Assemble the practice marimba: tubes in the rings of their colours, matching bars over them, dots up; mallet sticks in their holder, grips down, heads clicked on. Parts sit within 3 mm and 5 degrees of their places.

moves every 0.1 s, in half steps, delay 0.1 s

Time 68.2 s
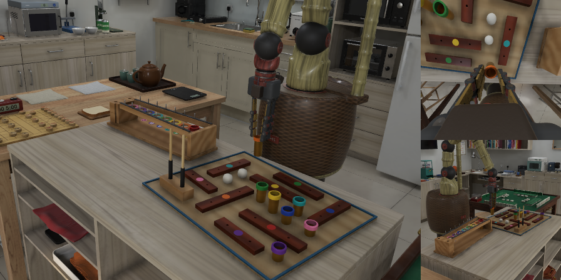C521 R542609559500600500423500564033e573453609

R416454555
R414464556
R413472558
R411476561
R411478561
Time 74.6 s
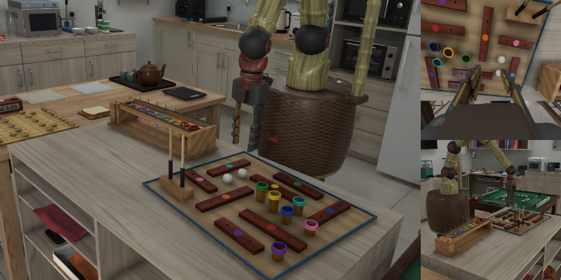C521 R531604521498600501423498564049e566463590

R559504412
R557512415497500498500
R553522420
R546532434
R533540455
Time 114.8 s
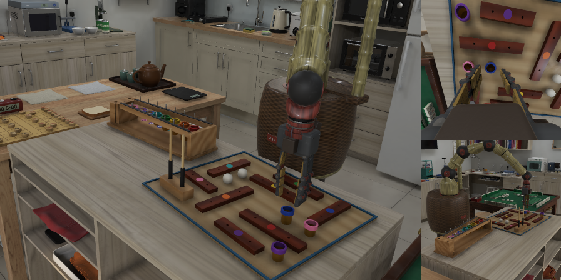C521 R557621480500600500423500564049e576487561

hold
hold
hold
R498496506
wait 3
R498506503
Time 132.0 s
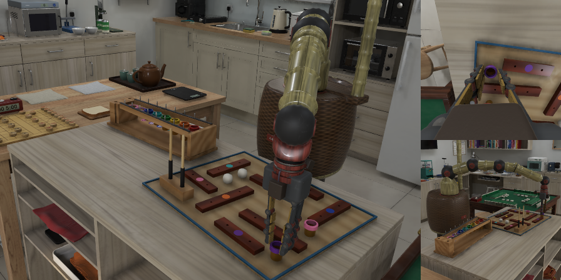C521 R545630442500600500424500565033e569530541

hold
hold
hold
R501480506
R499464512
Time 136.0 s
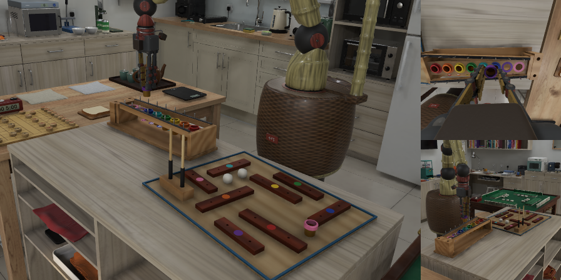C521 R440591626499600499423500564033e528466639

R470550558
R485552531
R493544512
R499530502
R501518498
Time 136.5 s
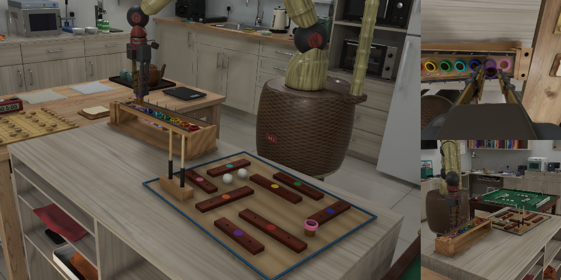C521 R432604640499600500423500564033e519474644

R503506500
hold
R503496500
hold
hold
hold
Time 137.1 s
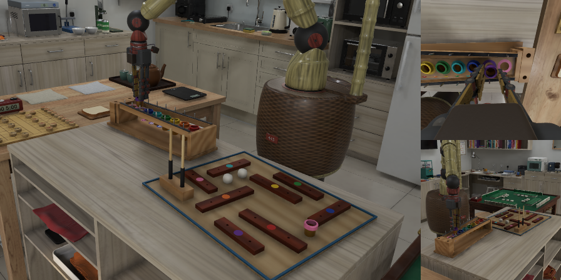C521 R432607640499600500423499564033e517476644

hold
hold
hold
R505496496
R506496495
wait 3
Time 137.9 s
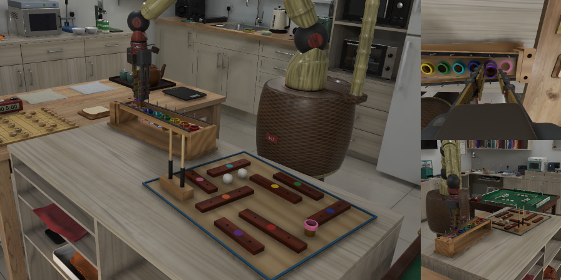C521 R432607639499600500423499564033e518475644

R504506498
R507514498
R507518498
R504518501
R504522501
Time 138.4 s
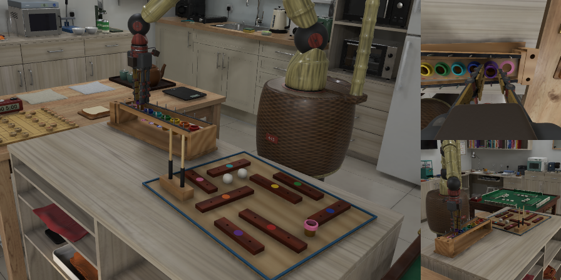C521 R433610638499600500423499564033e517477644

R503528500
R503524500
R503514500
R503502500
hold
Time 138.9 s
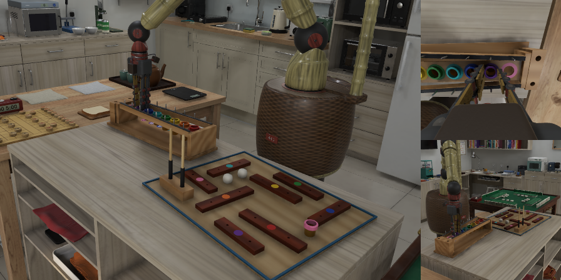C521 R433616639499600500423499564033e514480644

hold
R503498500500500500510
R503498500500500500506
hold
hold
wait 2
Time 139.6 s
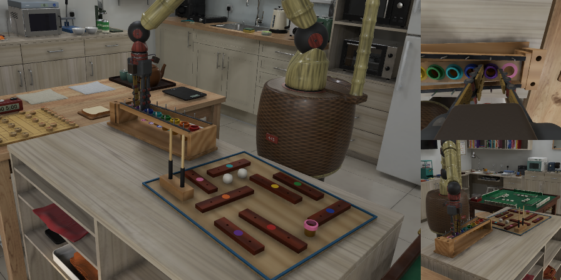C521 R433616639499600500423499564038e514480644

R504488501
R504476501
R508456493
R515436483
R530428462500500500510
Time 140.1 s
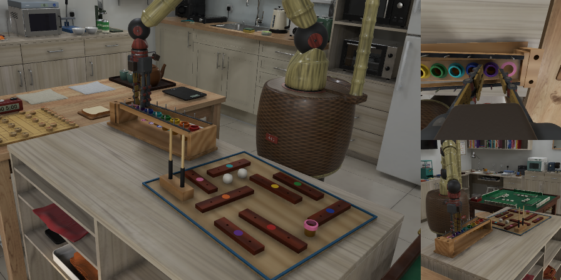C521 R433612638499600500423499564039e516478643

R550436438
R566456420500500500500
R572474411
R573488410
R573496410
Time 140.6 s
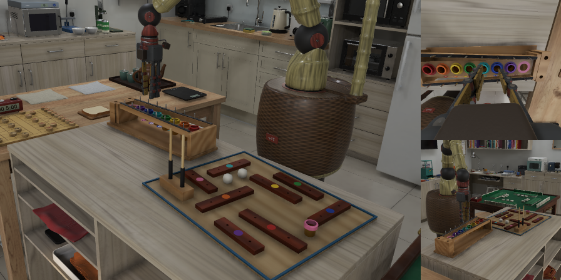C521 R446599622498600500423498564041e529466636

R573502410
R573504410
R574506408
R576508409
R574506408
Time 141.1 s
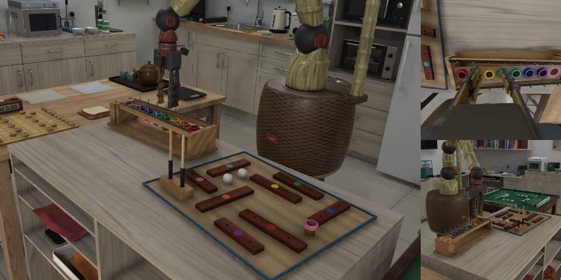C521 R466600597498600501423498564049e540461626

R573506407
R574506408
R573508410
R573508410
R573508410
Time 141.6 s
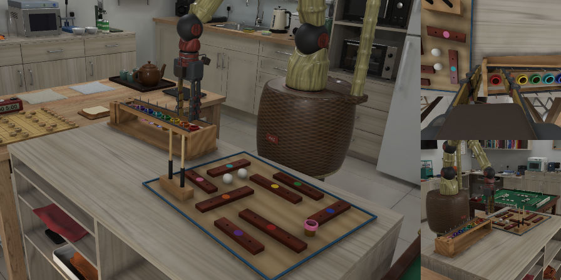C521 R485603573498600501423498564049e548460615

R573506410
R572506409
R572508409
R572508409
R572506409
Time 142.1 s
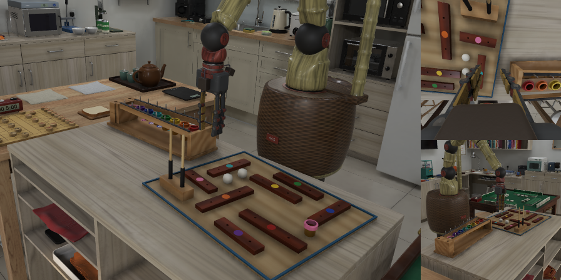C521 R505605549499600501423498564049e556462603

R570506410
R572508411
R570506410
R572508409
R572506409
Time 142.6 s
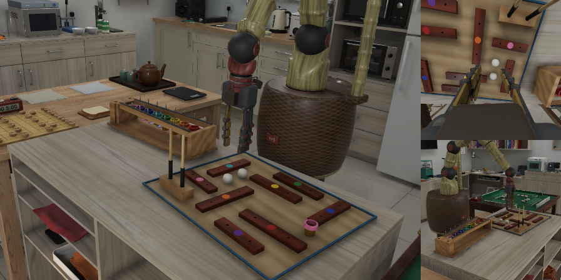C521 R524608524499600501423499564049e563466590

R570506410
R570506410
R572508411
R572508411
R570508410
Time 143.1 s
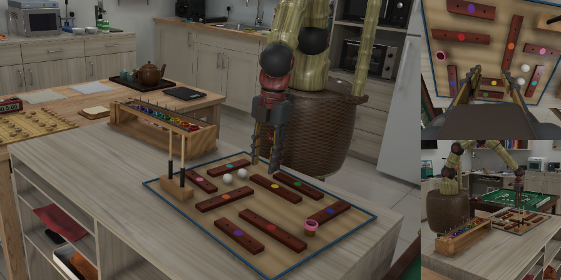C521 R544610500499600501423499564049e571473575

R570512410
R568514413
R565520421
R556524434
R542528449
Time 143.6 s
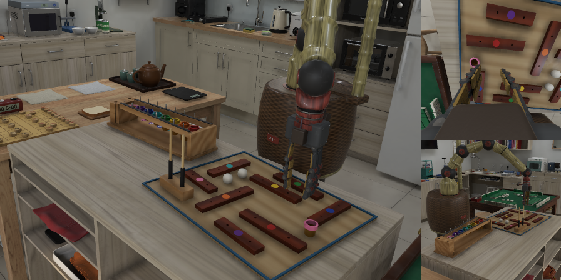C521 R563615476499600501423499564049e579485561

R525526469
R512524487
R501516498
hold
R499498504
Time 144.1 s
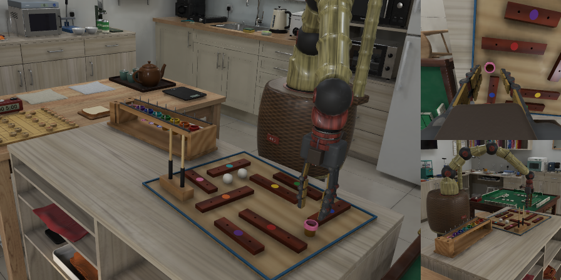C521 R570622468500600500423500564049e582494555

hold
hold
hold
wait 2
R498496506
hold
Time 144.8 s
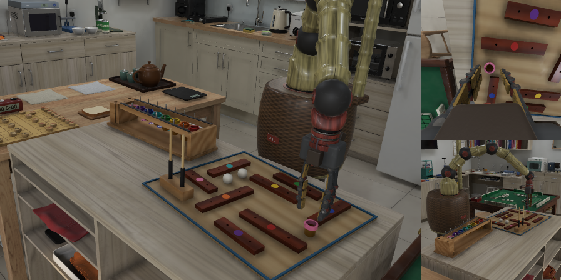C521 R569623468500600500423500564049e582494555

hold
hold
R499506502
R500516500
R502526501
R502528501
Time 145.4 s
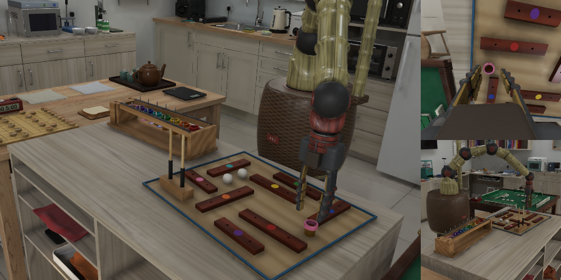C521 R569625468500600500423500564049e582495554

R502526504
R500516503
R500504503
Re496510485
hold
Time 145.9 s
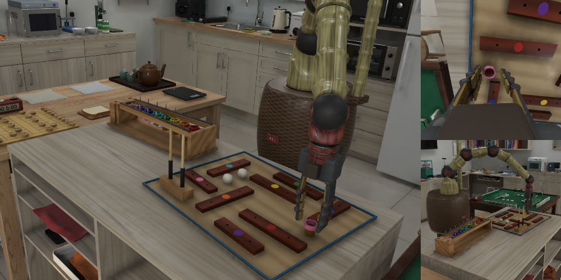C521 R569631468500600500423500564049e582499552

R500496503500500500460
R500498503500500500460
R500496503500500500460
hold
hold
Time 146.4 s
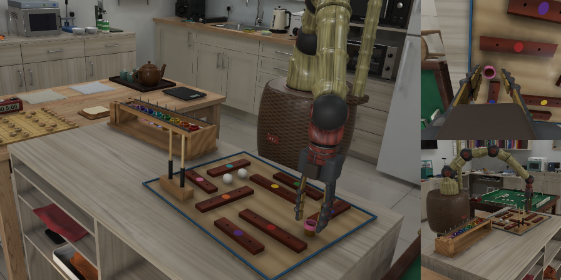C521 R569631468500600500423500564049e582499552

R500496503500500500460
R500496503500500500460
hold
hold
hold
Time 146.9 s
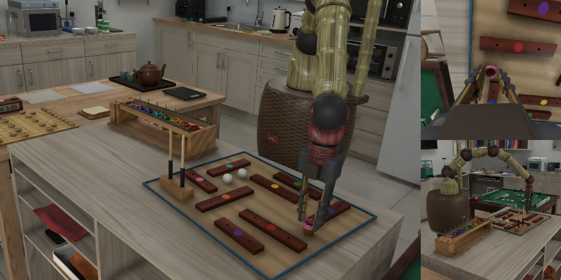C521 R569631468500600500423500564033e582499552

hold
hold
R499480504
R495462506
R482440524
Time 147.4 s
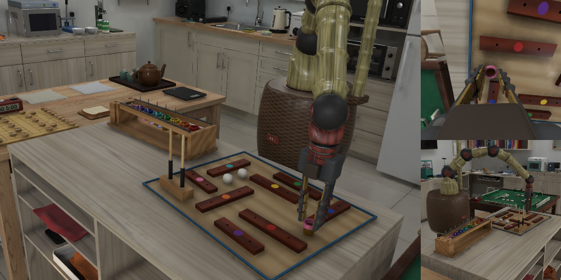C521 R569630468500600500423500564033e582498552

R466432547
R447432570
R431444588
R424458598
R421466601
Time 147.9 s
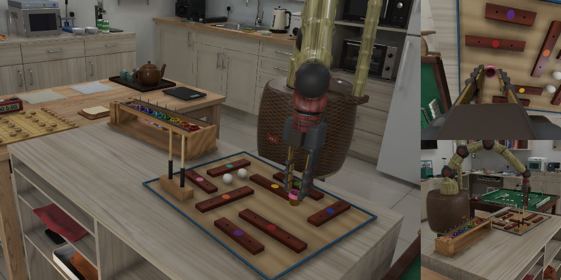C521 R558615481500600499423500564033e577482564

R421474601
R420476603
R419478604
R419478604
R419478604
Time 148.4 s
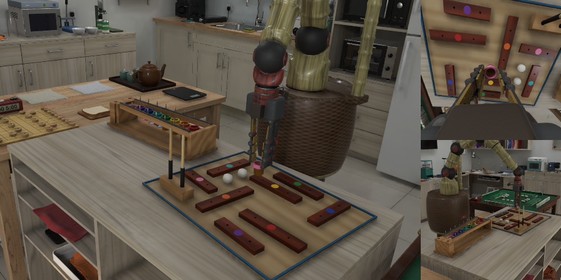C521 R537608508500600499423500564033e567469581

R419478604
R420478603
R419480604
R417480603
R417478603
